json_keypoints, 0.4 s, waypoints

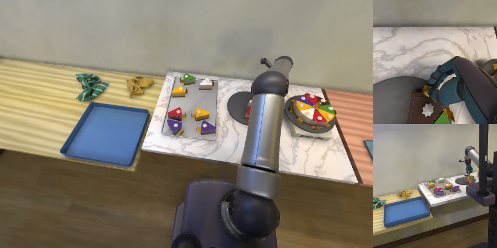R 718 -196 41, -25 26 -93, 64 -68 -36, 6, tips 15 36 124, 23 58 125, 6 57 125, -10 40 61, -21 39 56. Base. Camera 12 163 739, 53 8 -85, 15 -99 0
{"arm": {"points": [747.9, -226.5, 152.9, 709.9, -186.5, 45.5, 726.7, -204.5, 36.1], "thumb": [14.8, 36.1, 124.1], "index": [23.5, 57.5, 125.2], "middle": [5.8, 57.4, 124.9], "ring": [-10.0, 40.3, 61.3], "little": [-21.5, 39.3, 55.9]}, "base": [0.0, 0.0, 0.000]}

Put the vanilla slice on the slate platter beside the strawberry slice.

{"arm": {"points": [756.1, -177.8, 195.4, 722.5, -133.7, 88.1, 738.9, -152.1, 78.7], "thumb": [14.2, 35.9, 124.1], "index": [23.5, 57.4, 125.2], "middle": [5.7, 56.7, 124.9], "ring": [-10.0, 40.2, 64.2], "little": [-21.6, 39.4, 57.4]}, "base": [0.0, 0.2, 0.000]}
